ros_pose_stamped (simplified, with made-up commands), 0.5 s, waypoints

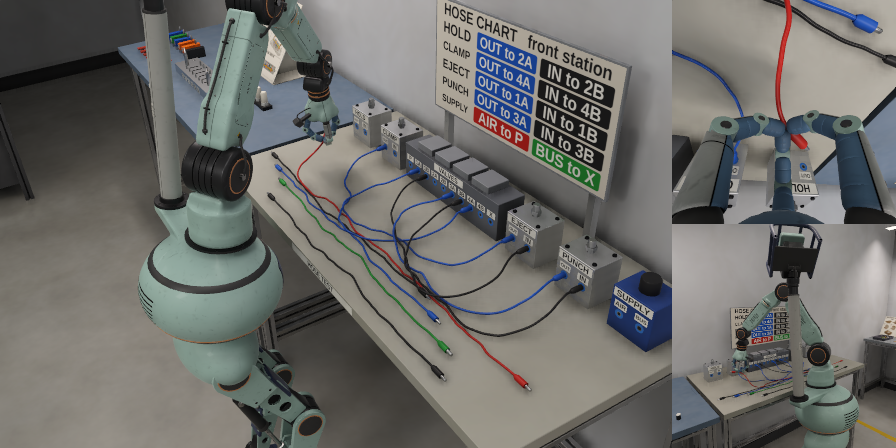R 384 275 89, 11 11 -99, 21 97 13, 1, tips 0 -8 132, 11 6 133, -6 1 133. Base. Camera -400 -1325 1004, 37 74 -56, 87 -48 -7
pose: {position: {x: 0.3842, y: 0.2745, z: 0.0891}, orientation: {x: 0.108, y: 0.991, z: 0.060, w: 0.049}}
gripper: {position: 0.0011}
thumb: {thumb_x: 0.0000, thumb_y: -0.0076, thumb_z: 0.1325}
index: {index_x: 0.0107, index_y: 0.0059, index_z: 0.1334}
middle: {middle_x: -0.0057, middle_y: 0.0014, middle_z: 0.1334}
base: {forward: 0.0000, left: 0.0000, turn_left: 0.000}

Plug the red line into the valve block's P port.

pose: {position: {x: 0.4093, y: 0.2107, z: 0.0869}, orientation: {x: 0.286, y: 0.955, z: 0.048, w: 0.060}}
gripper: {position: 0.0000}
thumb: {thumb_x: 0.0000, thumb_y: -0.0019, thumb_z: 0.1284}
index: {index_x: 0.0013, index_y: 0.0005, index_z: 0.1268}
middle: {middle_x: 0.0035, middle_y: -0.0027, middle_z: 0.1263}
base: {forward: 0.0001, left: -0.0001, turn_left: 0.000}
